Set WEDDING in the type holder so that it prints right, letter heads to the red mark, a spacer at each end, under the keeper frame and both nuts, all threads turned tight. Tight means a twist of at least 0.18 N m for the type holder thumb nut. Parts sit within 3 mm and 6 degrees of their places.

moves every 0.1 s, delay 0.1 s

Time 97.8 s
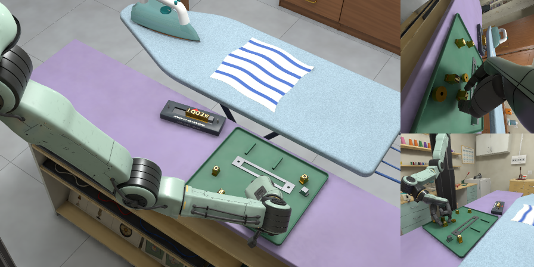C550 R550843478544584532446496584014t520533648i520579650m508552590r487548580e463768443

hold
Rt499503500i500496500
hold
Ri500496500
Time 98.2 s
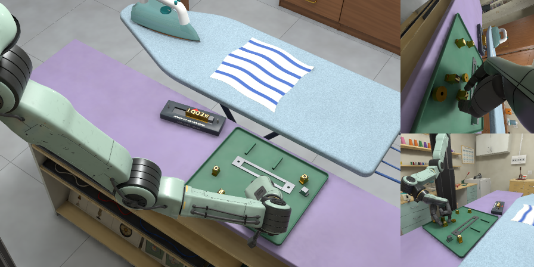C550 R550843478544584532446497584010t519535648i521577650m508552590r487548580e463768443

Rt500503500i500496500
Ri500496500
Rt500503500i500496500
Rt500503501i500501500
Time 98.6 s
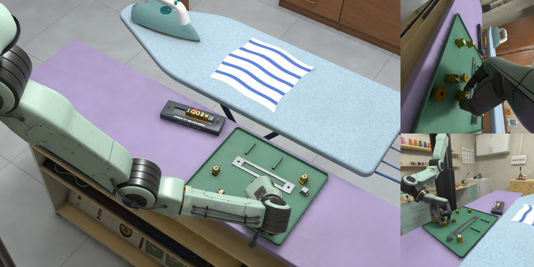C550 R549843478544584532446497584006t519538648i521573650m508552590r487548580e463768443

Rt500500501i500501500
Rt501505499i501493498m500500499r500500499
Rt501512496i502485496m500500496r500500496
Rt502517494i503480494
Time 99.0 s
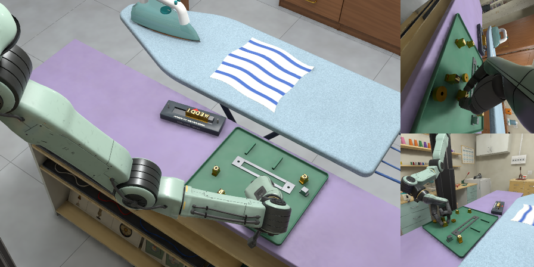C550 R549843478544584532446497584004t520539649i521572650m508552588r487548578e463768443

Ri503482494m500500496r500500496
Rt502518494i503482494m500500496r500500497
Rm500500496r500500497
Rm500500496r500501497
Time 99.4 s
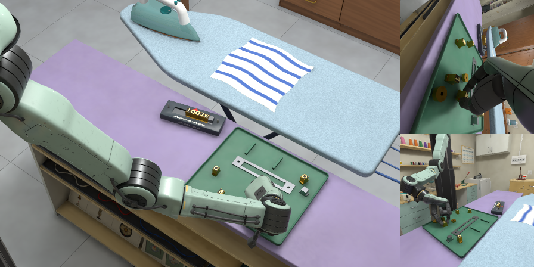C550 R549843478544584532446496584003t520539648i521571650m508552583r487548574e463768443

Rm500500496r500501497
R500498500
R501488500i503482493m500500497r500501497
R500476501m500501497r500501497
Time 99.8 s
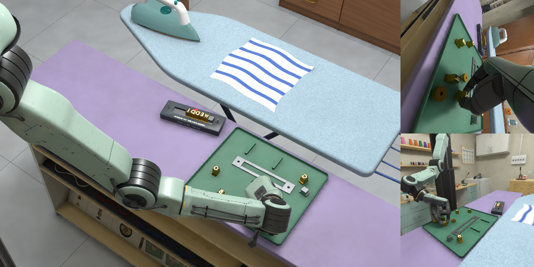C550 R550841478544584532446497584003t520539648i521571650m508553579r487550570e462769443

R495471507500502500500
R488472514501504500500m500501498r500502498
R482478523502507499500
R477485530502509498500
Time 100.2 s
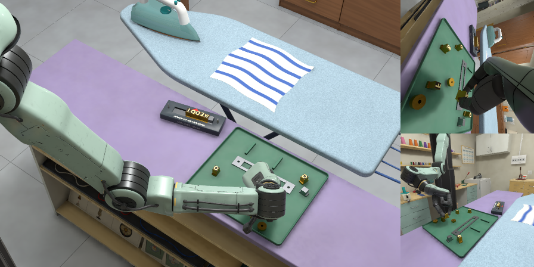C550 R546829484546583530451496587004t520539648i521570650m508554576r487552567e452776445

R473489536502511498500
R469488540503512498500
R466488543504512498500
R465490544505513499500
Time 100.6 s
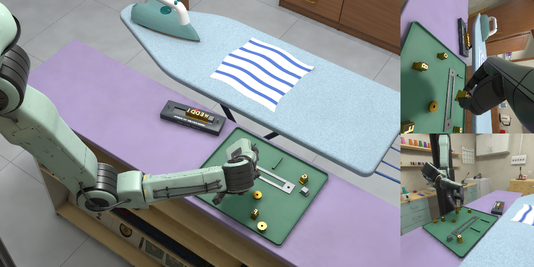C550 R533824501553581523467495594004t520539648i521570650m508554576r487552567e431784451

R466493544505513499500
R467496544505512500500
R466498544505512501500
R466499544505512501500
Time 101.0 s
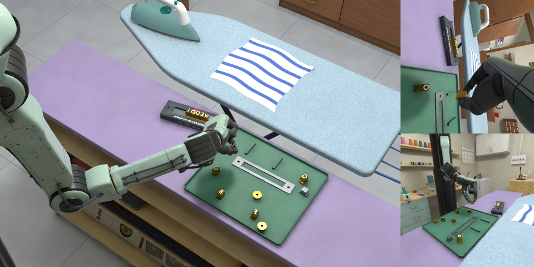C550 R518822520557581517487489598004t520539648i521570650m508554576r487552567e414788452

R467500542505512500500
R470501539504511500500
R473501536503510501500
R476502533503509501500
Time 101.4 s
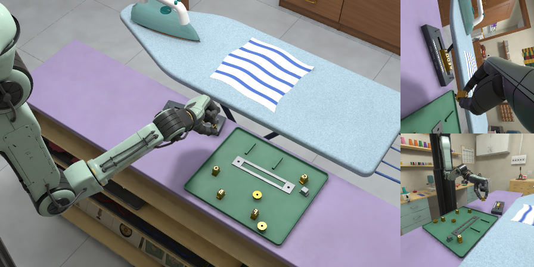C550 R505822537558581510505484599004t520539648i521570650m508554576r487552567e406789451

R479502530502508501500
R479502528501508502500
R479502528500508502500
R479503528500509501500
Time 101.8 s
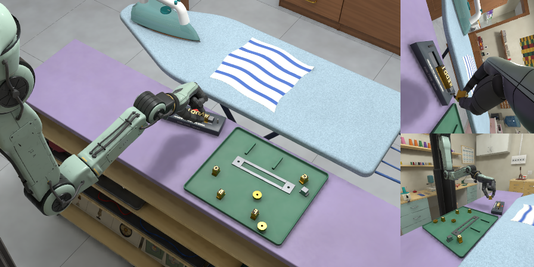C550 R496823550558582504518483597004t520539648i521570650m508554576r487552567e406789453

R479503529499509501500
R478503532499510502500
R477505531499510502500
R479508528499509501500
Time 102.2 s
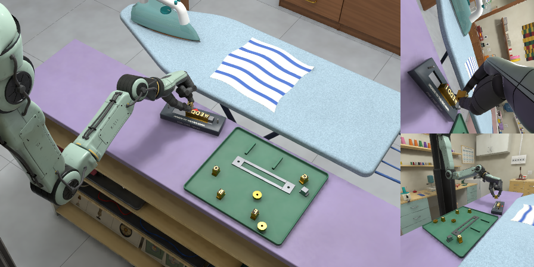C550 R487825563556583493533485593004t520539648i521570650m508554576r487552567e409788461

R485512521499507501500
R492518510
R498517502
R500509500
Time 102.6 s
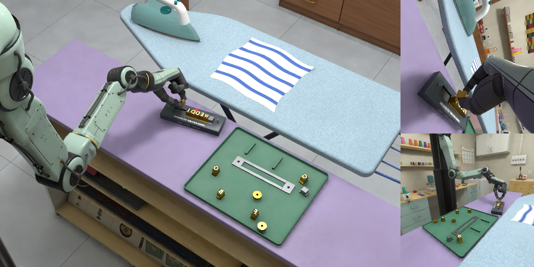C550 R482832569555583489539486591004t520539648i521570650m508554576r487552567e410787466

hold
hold
R500504499501500500500
R501508499502501500500
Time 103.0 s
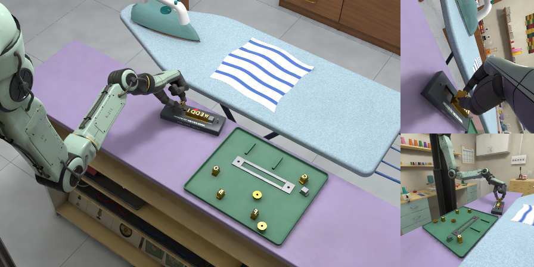C550 R482833569555583490539486591004t520539648i521570650m508554576r487552567e409787466

R502510499502501499500
R502508499502501499500
R500507499
R500504500
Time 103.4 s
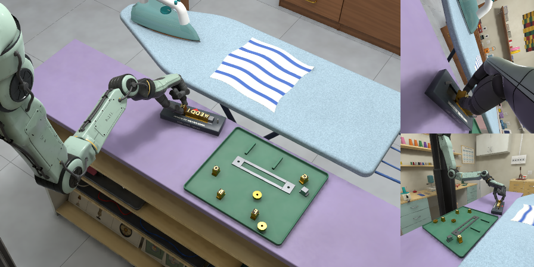C550 R483837569555583491541483590004t520539648i521570650m508554576r487552567e409787465

R500503500
R500503500
R500502499
R499501498
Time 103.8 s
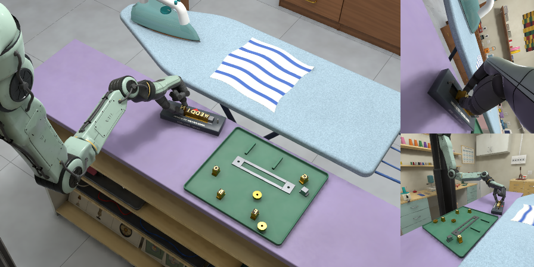C550 R483838569555583491540483590004t520539648i521570650m508554576r487552567e409787466

R499500498499500500500
R499500499498500501500
R500502501496500502500
R501503502494500502500
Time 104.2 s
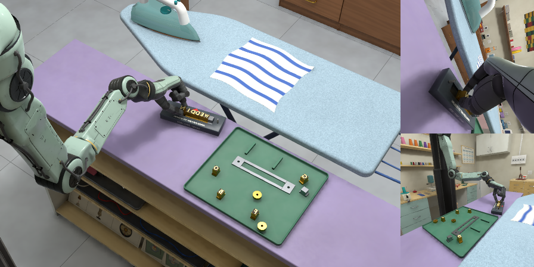C550 R483838568554583488541486590004t520540648i521571650m508554576r487552567e410787467

R501502502494500502500
R502501501495500502500
R503501500
R504500499
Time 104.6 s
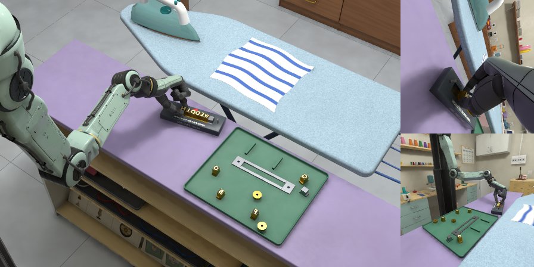C550 R484839569552584482541494591004t520540648i521571650m508554576r487552567e411786470

R503500499
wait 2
R501501500t501509498i502490497
Rt500501500i500499500
Rt500499500i500501500
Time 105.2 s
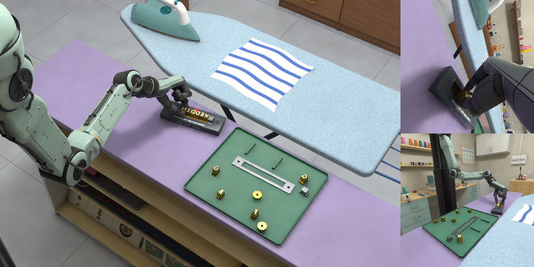C550 R484840569552584483541494591004t520539648i522571650m508554576r487552567e412786470

hold
Rt500500499i500501500
Rt500499500
Rt500495500i499505500m500500501r500500501
Rt500494500i499508499m500501504r500498505
Rt500493500m500500506r500498506
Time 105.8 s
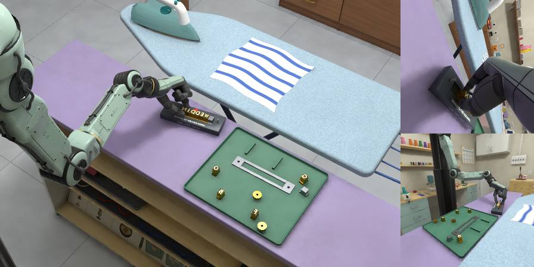C550 R485840568552584483541494591010t520535648i521575650m508554577r487552568e412786470

Rt500495500i499503500m500499505r500499506
R500493500m500498508r500499507
R500481500m500498506r500499506
R505473496500501500500t500502500i500499500r500499505
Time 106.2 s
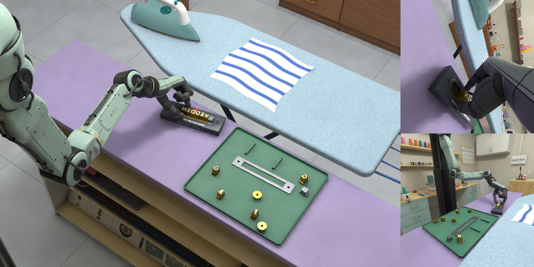C550 R485837569552584483541494591018t519529648i520580650m508552585r487549576e412786470

R513472490501502499500t500503500m500500503r500499502
R525476482503503497500
R536483475503505495500
R543489471503506494500
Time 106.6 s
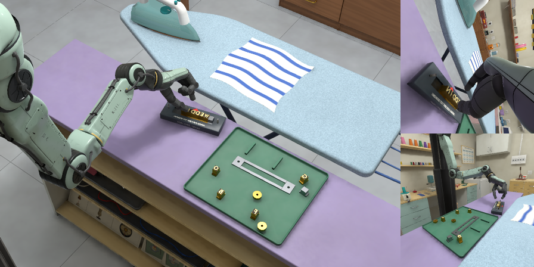C550 R493826563554583483544489589015t520532648i520580650m508552589r487548580e412787467

R545492469503506495500
R545493469503506496500
R544494470502506496500
R545496470501507496500
